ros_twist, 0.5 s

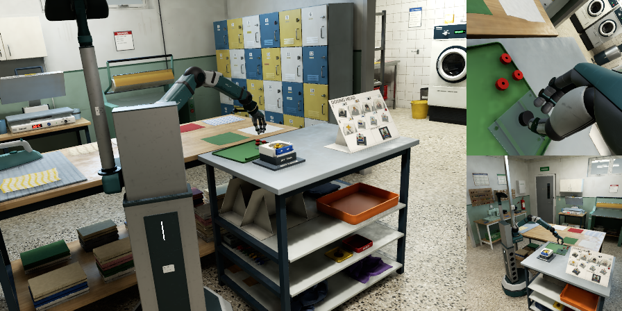R 462 -592 109, -9 -8 -99, 67 -74 0, 17, tips 15 31 124, 24 63 125, 7 63 125. Base. Camera -1575 -43 624, 94 -18 -29, -21 -97 -8

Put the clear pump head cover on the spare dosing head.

twist: {linear: {x: 0.002, y: 0.000, z: -0.001}, angular: {x: 0.00, y: 0.00, z: 0.00}}
gripper: {position: 0.018}
thumb: {thumb_x: 0.000, thumb_y: 0.000, thumb_z: 0.000}
index: {index_x: 0.000, index_y: 0.000, index_z: 0.000}
middle: {middle_x: 0.000, middle_y: 0.000, middle_z: 0.000}
cmd_vel: {linear: {x: 0.048, y: -0.001}, angular: {z: -0.076}}
